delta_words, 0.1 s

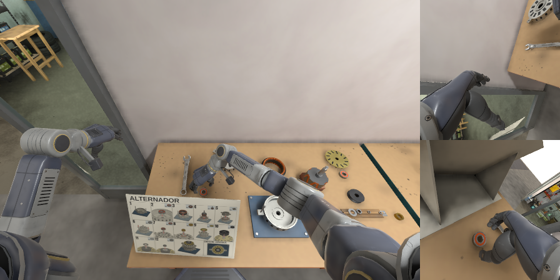R -31 759 340, 1 100 0, -93 1 -37, 60, tips 15 9 124, 24 84 125, 6 84 125, -10 40 66, -21 39 59. L -386 503 383, -35 91 20, -50 0 -87, 96, tips 15 12 123, 21 -106 124, 4 -106 125, -13 -107 122, -28 -104 102. Base. Head 0 50. Camera 812, 0 77 64, 100 0 0

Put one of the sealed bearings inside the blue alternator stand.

R right 2 tipaway 0 close 1t500500500i500500500m500500500r500499500l500500500 L right 3 up 1 tipaway 0m500500500
